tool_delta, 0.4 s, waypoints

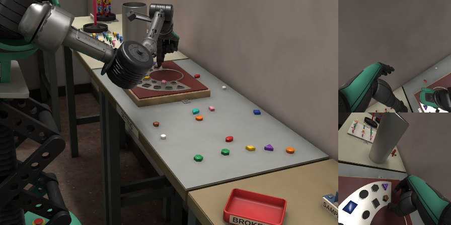R -14 504 1499, -3 100 2, 20 -1 98, 17, tips 15 24 125, 15 69 126, 7 44 71, -9 41 63, -21 40 57. L 19 192 1538, 0 100 0, -92 0 -39, 96, tips 15 12 123, 21 -106 124, 4 -106 125, -12 -107 122, -28 -104 102. Base. Camera 563, 1 42 91, 100 -3 0

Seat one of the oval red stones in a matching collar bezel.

R438514472497510530503t500497500i499502500m500499504r499500502l500500502 L500500500 B500500500
